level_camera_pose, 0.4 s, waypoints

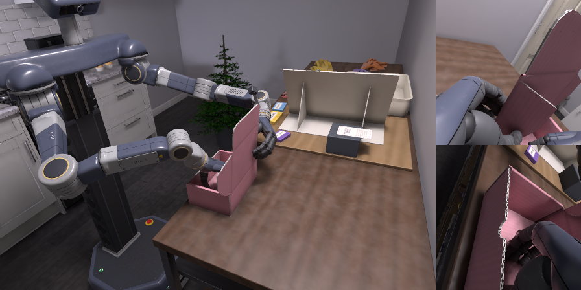R -52 569 718, 4 100 -8, 75 3 67, 36, tips 15 21 124, 21 71 125, 4 73 125, -13 73 122, -27 75 110. L 73 454 755, -65 44 -62, -69 0 72, 20, tips 15 -28 124, 21 -65 124, 4 -61 125, -12 -61 122, -27 -63 109. Base. Camera 587, -4 49 87, 100 8 0
R487642430504600492575503567036t500500500i500500500m500500500r500500500l500500500 L518613439435544438431500572020t500500500i500500500m500500500r500500500l500500500 B500500500

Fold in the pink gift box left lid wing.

R487647429501599489574507566047t501499501i501521501l500501500 L519614439435544438431500572000t501487497i499510498m500508498r500505500l500505500
